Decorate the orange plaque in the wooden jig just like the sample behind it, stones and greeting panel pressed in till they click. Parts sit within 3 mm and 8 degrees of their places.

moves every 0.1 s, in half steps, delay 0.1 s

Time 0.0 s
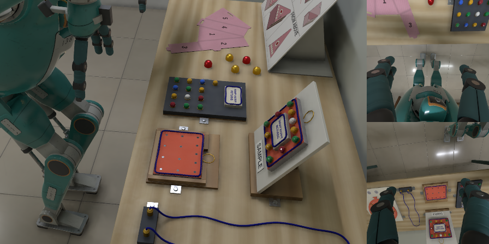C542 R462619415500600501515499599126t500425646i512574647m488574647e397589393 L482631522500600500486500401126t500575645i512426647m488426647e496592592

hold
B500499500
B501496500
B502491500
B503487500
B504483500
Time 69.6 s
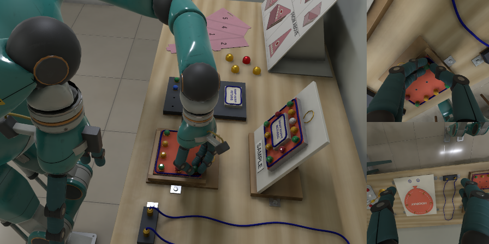C542 R469619340500600501514499599126t500425646i512574647m488574647e404589318 L514675406501600501424501436005t500512645i512491647m488488647e498617478

Lt500503500i500498500m500498500
Lt500504500i500496500m500496500
Lt500505500i500495500m500495500
Lt500506501i500492500
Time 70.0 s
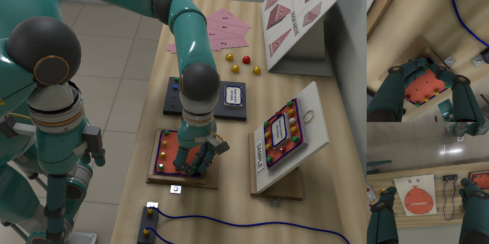C542 R469619340500600501514499599126t500425646i512574647m488574647e404589318 L514675406501600501424501436008t500513645i512490647m488487647e498617478

Lt500506501i500492500m500498500
L500498500t500505501
L500488498t500505501i500499500
L504476501498500502500
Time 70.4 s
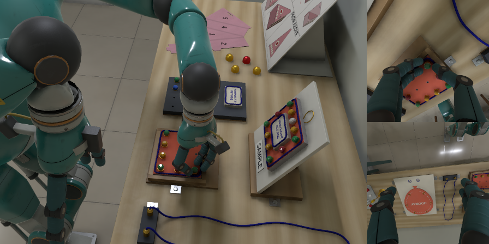C542 R469619340500600501514499599126t500425646i512574647m488574647e404589318 L514675406501600501424501436018t500518645i512482647m488483647e498617478

L518478514489500511500t500499500i500502500
L529494525482500520500t500497500
L523510519488500516500
L509520507495500507500
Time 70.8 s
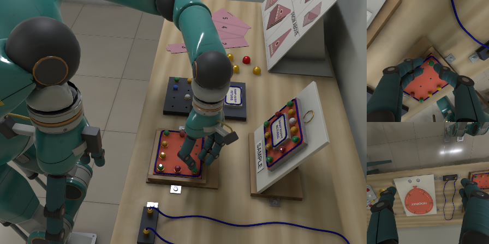C542 R469619340500600501514499599126t500425646i512574647m488574647e404589318 L518672409491599492424488436018t500519646i512483647m488483647e501618485

L500532498
L500546500
L500548502
L504544503t500503502
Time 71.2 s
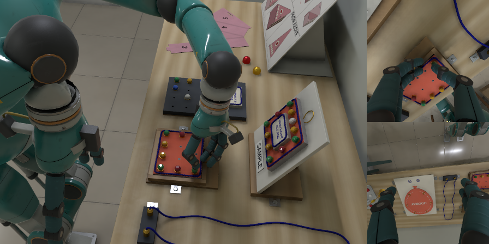C542 R468619341500600501514499599126t500425646i512574647m488574647e403589318 L518674409489599489424485437015t500515643i512483646m488483647e501619485

Lt500505504
hold
L505536505509498495500t500506505
L504504503516498484500
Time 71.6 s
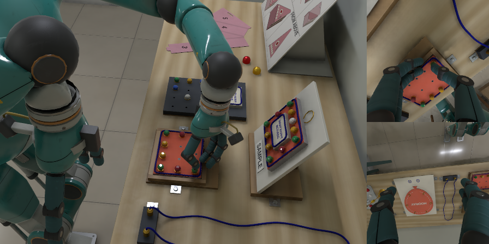C542 R468619341500600501514499599126t500425646i512574647m488574647e404589318 L518674409488599489424484437014t500515643i512483646m488483647e501619485

L503474506523498475500t500506505
L500472520518500482500t500505504
L503482540507500491500t500500501
L511496569t500497498
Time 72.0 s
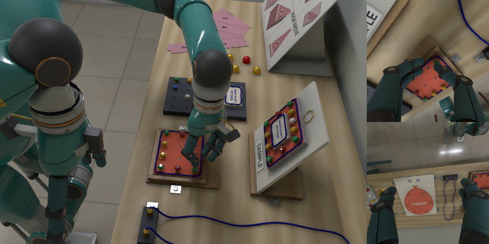C542 R469619340500600501514499599126t500425646i512574647m488574647e404589318 L519670411499600500423499436021t500521648i512483646m488483647e500614483

L515500589
L514500597
L512502597t500499499
L514500595
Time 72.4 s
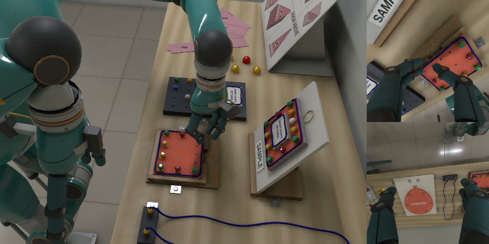C542 R469619340500600501514499599126t500425646i512574647m488574647e404589318 L521669429501600500424501435018t500518646i512483646m488483647e505614501

L514500595
L514502597
L514502597
L514500595500500502500
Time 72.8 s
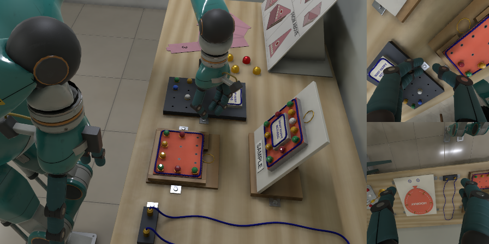C542 R469619340500600501514499599126t500425646i512574647m488574647e403589318 L524669450501600500424501435017t500518646i512483646m488483647e504614522

L514500595
L514500595
L514502595
L512500581
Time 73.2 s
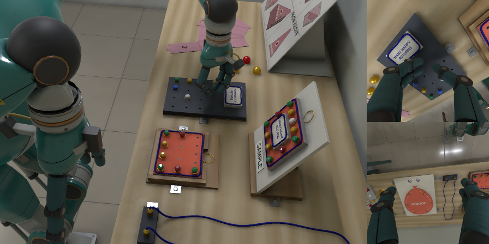C542 R469619340500600501514499599126t500425646i512574647m488574647e403589318 L527669471501600500424501435017t500518646i512483646m488483647e500614540

L510502565
L506510546
L503518528
L501524512
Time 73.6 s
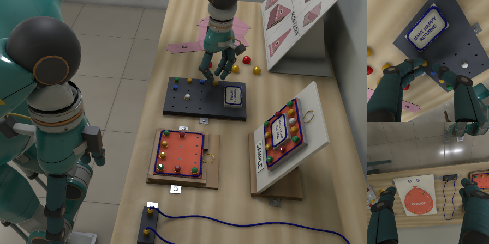C542 R469619340500600501514499599126t500425646i512574647m488574647e403589318 L529670486501600500424501435017t500518646i512483646m488483647e494613552

L500526502
L500522500
L500516500e502500498
L500510500
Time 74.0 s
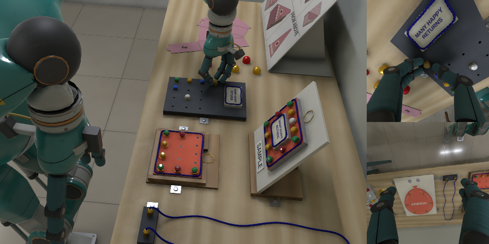C542 R469619340500600501514499599126t500425646i512574647m488574647e404589318 L529676488501600501424501435017t500518646i512483646m488483647e494615553

hold
hold
Lt500496500i500504500m500505500
Lt500495500i500505500
Lm500506500
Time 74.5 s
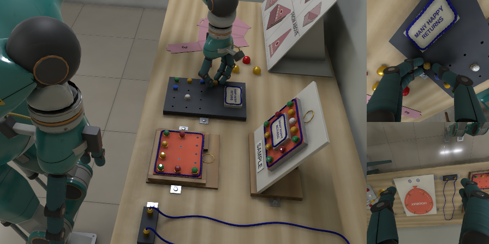C542 R469619340500600501514499599126t500425646i512574647m488574647e404589318 L529676488501600501424501435016t500517645i512484647m488484647e494615553

Lt500495500i500505500m500506500
Lt500495500i500505500m500506500
Lt500495500i500505500m500506500
L500504500t500498499i500501499m500502499
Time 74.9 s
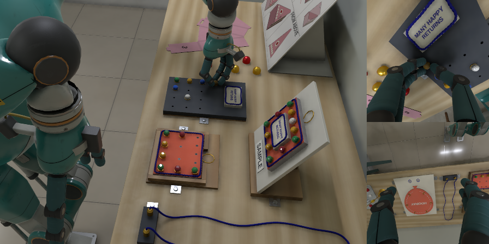C542 R469619340500600501514499599126t500425646i512574647m488574647e404589318 L529676488501600501424501435006t500512646i512489647m488490647e494614553

Li500501499
hold
Lt500498499
hold
hold
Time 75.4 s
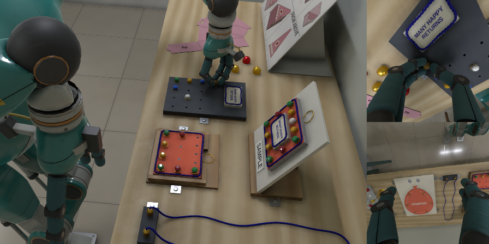C542 R469619340500600501514499599126t500425646i512574647m488574647e404589318 L529676488501600501424501435005t500512645i512489647m488490647e494615553

L500498500
L502494500
L502486500
L500478500
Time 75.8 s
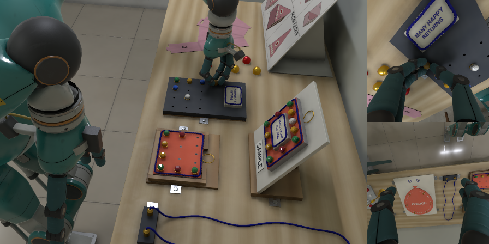C542 R469619340500600501514499599126t500425646i512574647m488574647e404589318 L529675488500600501424501435005t500512645i512489647m488490647e494614553

L500470500
L500470500
L500482500
L500494500
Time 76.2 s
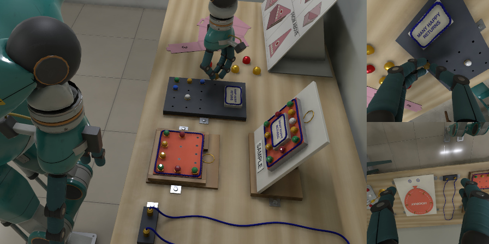C542 R469619340500600501514499599126t500425646i512574647m488574647e404589318 L529669488501600501424501435005t500512645i512489647m488490647e494612553

hold
hold
L495498478
L490498451
L484498421
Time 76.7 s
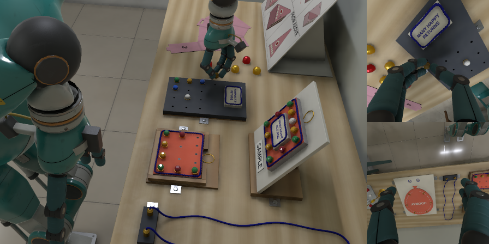C542 R469619340500600501514499599126t500425646i512574647m488574647e404589318 L529669486501600501424501435005t500512645i512489647m488490647e494612551

L482500403
L479500396
L476500392
L478498392
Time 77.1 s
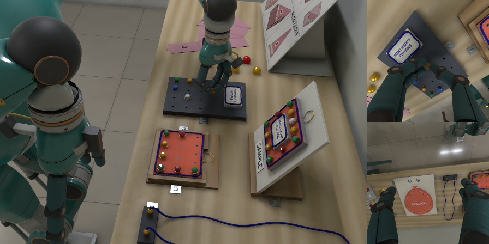C542 R469619340500600501514499599126t500425646i512574647m488574647e404589318 L524669464500600501424501435005t500512645i512489647m488490647e503614531

L479500394e518496401
L479502396
L479500394
L478500392
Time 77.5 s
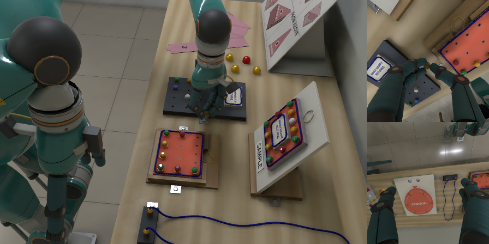C542 R469619340500600501514499599126t500425646i512574647m488574647e404589318 L520669443500600501424501435005t500512645i512489647m488490647e505614515

L479500396
L483500409
L485500427
L490504451
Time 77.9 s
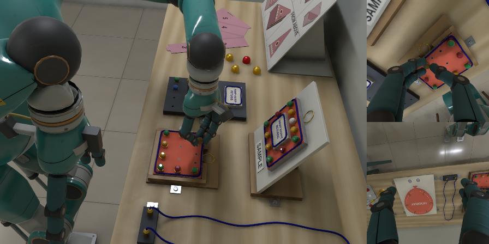C542 R469619340500600501514499599126t500425646i512574647m488574647e404589318 L516669421500600501424501435005t500512645i512489647m488490647e503614493

L494508470
L498516486
L500522496
L500516500
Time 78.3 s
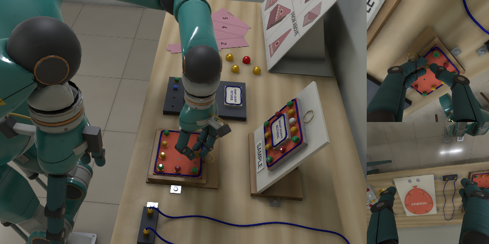C542 R469619340500600501514499599126t500425646i512574647m488574647e404589318 L515671413500600501424501435005t500512645i512489647m488490647e501615485

hold
hold
L500502500
L500506500
L500512500
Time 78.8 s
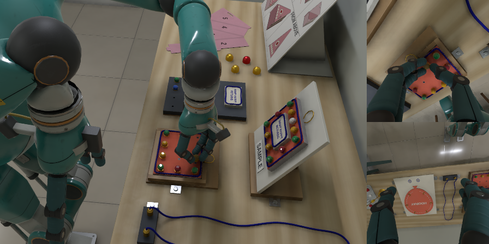C542 R469619340500600501514499599126t500425646i512574647m488574647e404589318 L515673413500600500424501435005t500512645i512489647m488490647e501616486

L500514500
L500510500
hold
hold
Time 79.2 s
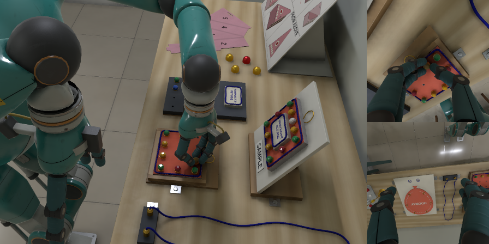C542 R469619340500600501514499599126t500425646i512574647m488574647e404589318 L515675413500600500424501435005t500512645i512490646m488490647e501617486

Lt500499500m500501500
Lt500501500i500500501m500501500
Lt500502500i500498500m500498500
Lt500503500i500497500m500497500
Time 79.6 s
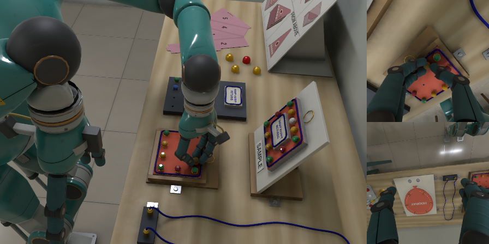C542 R469619340500600501514499599126t500425646i512574647m488574647e404589318 L515675413500600500424501435007t500514646i512490647m488490647e501617486

Lt500504500i500495500m500495500
Li500495500
Li500494501m500497500
hold
L500492500i500496501
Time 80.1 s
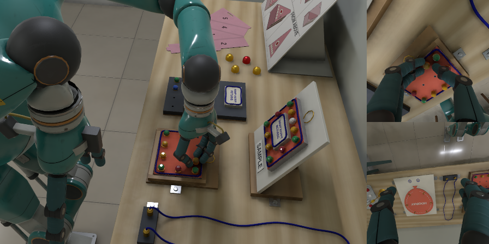C542 R469619340500600501514499599126t500425646i512574647m488574647e404589318 L515675413500600500424501435015t500517646i512486646m488485647e501617486

L500480500i500496501
L509476507495500505500i500499500m500499500
L525486521486500516500
L529502523484500520500i500501500
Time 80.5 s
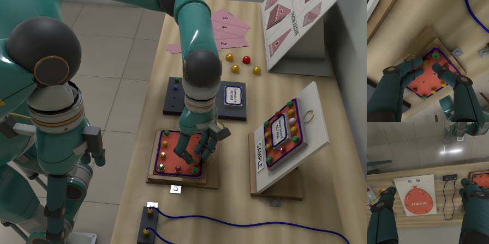C542 R469619340500600501514499599126t500425646i512574647m488574647e404589318 L515672413499600499424498435017t500518646i512482647m488484647e502615487

L516514512
L502528502
L498540498500500500500
L500546500
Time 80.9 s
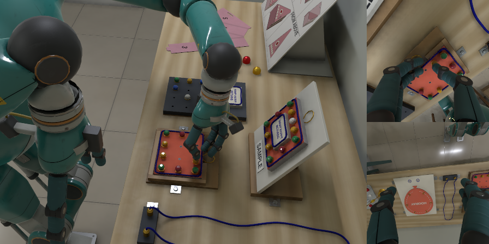C542 R468619340500600501514499599126t500425646i512574647m488574647e404589318 L518673416490599491424486436015t500516645i512483647m488484647e503619492

L504546503t500503502
hold
Lt500505504
Lt500506505
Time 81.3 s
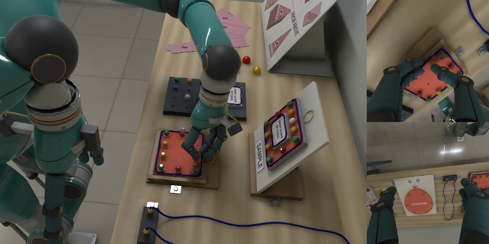C542 R468619341500600501514499599126t500425646i512574647m488574647e404589318 L518674416489599489424484437014t500514642i512483647m488484647e503620492

L504522503511498491500
L502486504522498479500t500507506
L497470510521500477500
L493476527512500484500t500502502
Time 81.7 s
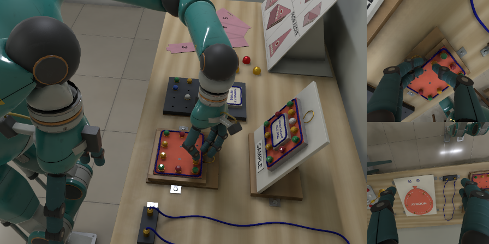C542 R469619340500600501514499599126t500425646i512574647m488574647e404590318 L519673416494600495424493436018t500519646i512483647m488484647e503617490

L491490556t500498499
L488500578t500497498
L487500590500500502500t500497498
L487500592
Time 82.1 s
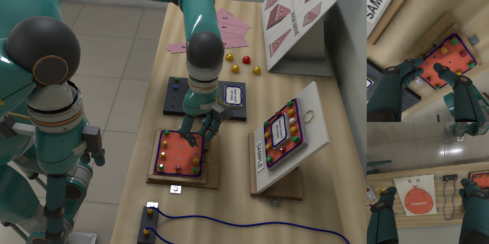C542 R469619340500600501514499599126t500425646i512574647m488574647e404589318 L517670427501600501424501435019t500519647i512483647m488484647e505614500

L485500593t500499499
L485500593
L485502593
L485502593
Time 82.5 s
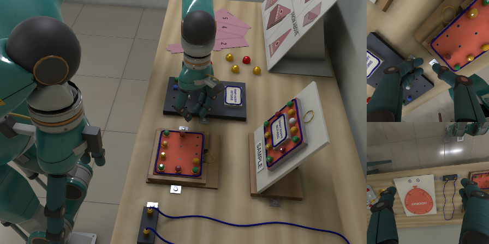C542 R469619340500600501514499599126t500425646i512574647m488574647e404589318 L513669448501600500424501435017t500518646i512483647m488484647e505614521

L486500584
L489500570
L493506553
L496514535
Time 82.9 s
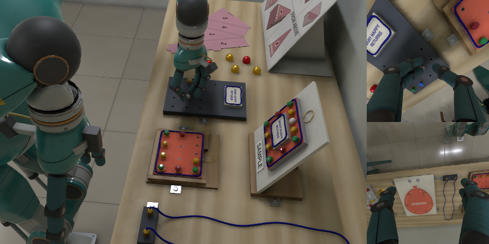C542 R469619340500600501514499599126t500425646i512574647m488574647e404589318 L510669466501600500424501435017t500517646i512483647m488484647e500614539

L498520516
L499524506
L500524500
L500520500
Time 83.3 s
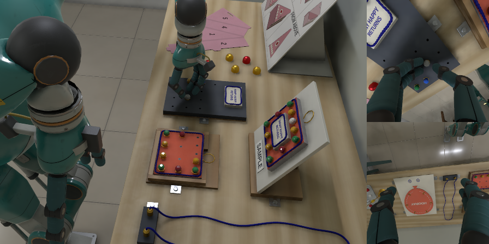C542 R469619340500600501514499599126t500425646i512574647m488574647e404589318 L510674471501600501424501435017t500517646i512483647m488484647e498616544

L500514500
hold
hold
Lt500495500i500505500m500506500
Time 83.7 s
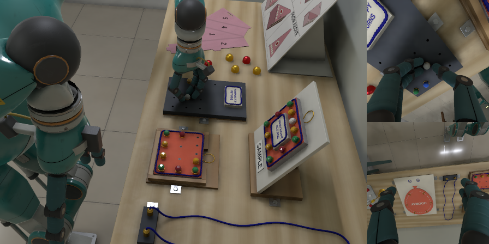C542 R469619340500600501514499599126t500425646i512574647m488574647e404589318 L510676471501600501424501435017t500517645i512483647m488484647e498617544

hold
Li500505500
Lt500495500i500506500m500506500
Lt500495500i500505500m500506500
Lt500500499i500506500m500506500
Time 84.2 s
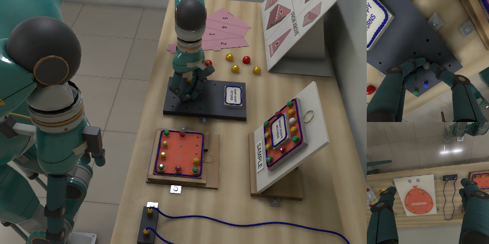C542 R469619340500600501514499599126t500425646i512574647m488574647e404589318 L510676471501600501424501435006t500512646i512489647m488489647e498617544

Lt500498499i500502499m500502499
hold
Lt500496499
Lt500497499
hold
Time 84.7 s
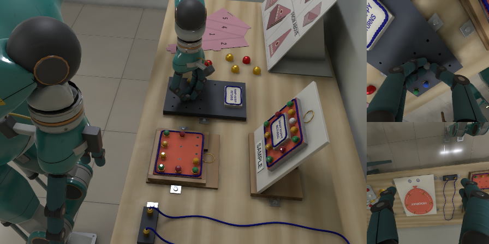C542 R469619340500600501514499599126t500425646i512574647m488574647e404589318 L510676471501600501424501435005t500512646i512490647m488490647e498617544

hold
L500500500
L500494500
L500486500
L500478500
L500472500
L500470500
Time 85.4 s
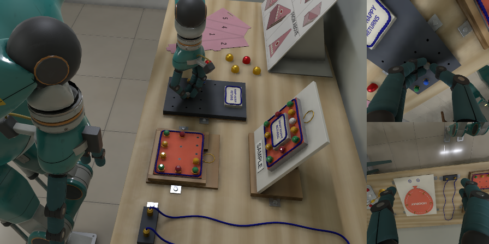C542 R469619340500600501514499599126t500425646i512574647m488574647e404589318 L510673471501600501424501435005t500512646i512490647m488490647e498615544

L500480500
hold
hold
hold
